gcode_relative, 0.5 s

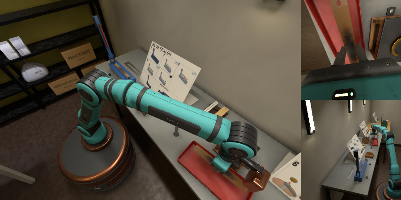R 202 -856 80, 0 0 -100, 98 -17 0, 33. Base. Camera -87 -796 710, 50 46 -74, 60 -80 -9

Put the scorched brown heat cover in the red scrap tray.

G91 G1 X-1.1 Y1.0 Z-36.6 A0.0 B0.0 C0.0 S0.0
